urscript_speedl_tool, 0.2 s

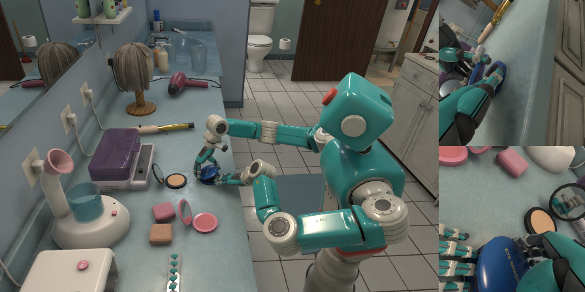R -16 635 779, 32 94 -11, -90 27 -34, 63, tips 5 -6 81, 14 70 82, 2 68 83, -9 67 80, -18 60 72. L 66 670 735, -10 99 7, 81 12 -57, 20, tips 37 -69 49, 17 -95 64, 3 -102 66, -12 -95 64, -26 -82 55. Camera 1483, 2 56 83, 100 -3 0

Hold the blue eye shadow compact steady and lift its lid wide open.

speedl(in_tool([0.001, 0.000, -0.008, 0.17, 0.07, 0.01]), a=5) # right
rq_move(53) # right
set_thumb([0.000, 0.000, 0.000]) # right
set_index([0.000, 0.000, 0.000]) # right
set_middle([0.000, 0.000, 0.000]) # right
set_ring([0.000, 0.000, 0.000]) # right
set_little([0.000, 0.000, 0.000]) # right
speedl(in_tool([0.002, 0.000, 0.014, 0.00, 0.00, 0.00]), a=5) # left
rq_move(176) # left
set_thumb([0.000, 0.000, 0.000]) # left
set_index([0.000, 0.000, 0.000]) # left
set_middle([0.000, 0.000, 0.000]) # left
set_ring([0.000, 0.000, 0.000]) # left
set_little([0.000, 0.000, 0.000]) # left
